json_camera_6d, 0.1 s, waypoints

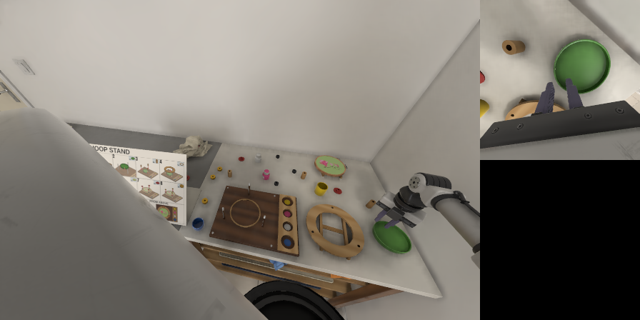R 553 238 618, 1 74 68, 56 55 -61, 24. Base. Camera 651, 0 -73 -68
{"arm": {"position": [0.553, 0.238, 0.618], "rotation": [0.825, -0.389, 0.410, 0.565, 0.553, -0.612], "gripper": 0.024}, "base": [0.000, 0.000, 0.000]}

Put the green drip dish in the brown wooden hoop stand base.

{"arm": {"position": [0.554, 0.242, 0.621], "rotation": [0.829, -0.384, 0.406, 0.559, 0.553, -0.618], "gripper": 0.024}, "base": [-0.001, 0.000, 0.000]}
